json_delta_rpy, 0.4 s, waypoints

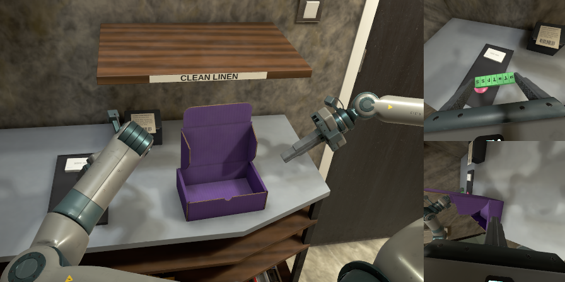R 631 -132 108, 16 79 -59, -11 -57 -81, 0. L 770 363 101, 63 17 -76, 26 -97 -1, 114. Base. Camera -90 502 827, 71 -38 -59, -43 -90 6

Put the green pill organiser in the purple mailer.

{"right": {"position": {"x": 0.5, "y": 0.0, "z": -0.1}}, "left": {"position": {"x": -112.2, "y": -129.9, "z": 13.2}, "rotation": {"roll": -0.1, "pitch": 0.5, "yaw": -15.6}, "grip": 0.87}, "base": {"forward": 0.0, "left": 0.1, "turn_left": 0.0}}
